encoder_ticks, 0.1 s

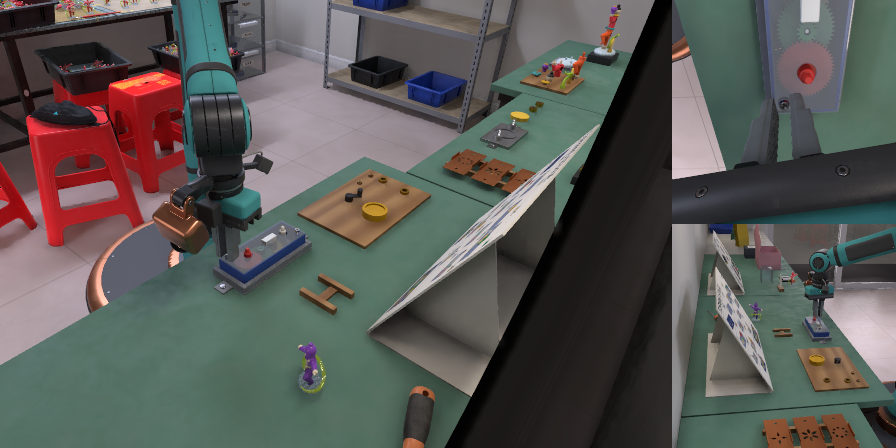R joints 54 -13 126 0 67 43, 313 -350 53, 0 0 -100, 99 -13 0, 12. Camera 668 -917 570, -24 79 -57, 94 33 6
2666,1897,3484,2049,2810,2539,12

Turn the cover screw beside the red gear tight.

2666,1895,3486,2050,2806,2147,12
